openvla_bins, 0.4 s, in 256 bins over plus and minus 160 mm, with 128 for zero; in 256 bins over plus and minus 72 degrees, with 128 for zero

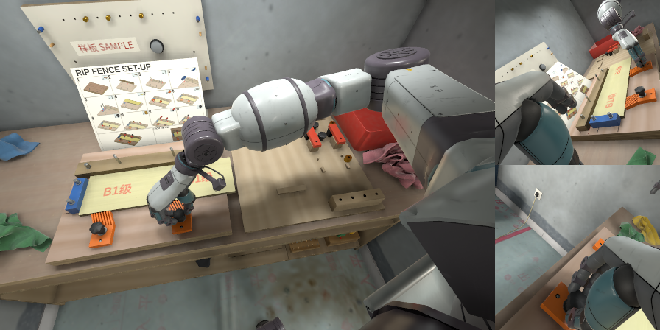R -192 135 607, 1 60 80, -91 34 -25, 21, tips 21 37 153, 34 79 154, 9 78 154. L -711 94 444, 26 37 89, -71 70 -9, 119, tips 21 14 152, 30 -130 154, 6 -130 154. Base. Head -27 54. Camera 655, 0 -59 -81

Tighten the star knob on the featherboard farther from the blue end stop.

128 128 128 129 162 173 14 127 123 130 128 130 129 128 130 129 128 128 128 128 128 128 255 128 128 128 128 128 128 128 128 128 128 128 128 128 128
